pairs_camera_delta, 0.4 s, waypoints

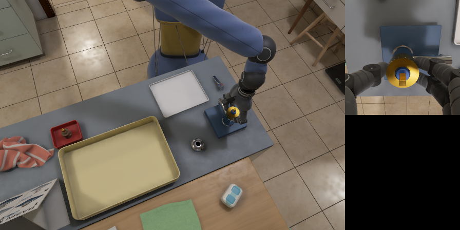R 260 -11 1062, -3 43 90, -32 -86 40, 41, tips 0 -34 176, 15 29 177, -15 31 178. Camera 1872, 4 -42 -90

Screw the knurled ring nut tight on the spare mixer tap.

position x=+0 y=+0 z=+4 rotation rx=-1.3 ry=+19.5 rz=+40.6 grip=-14 thumb thumb_x=+0 thumb_y=+30 thumb_z=-11 index index_x=+0 index_y=-19 index_z=-6 middle middle_x=+0 middle_y=-24 middle_z=-7
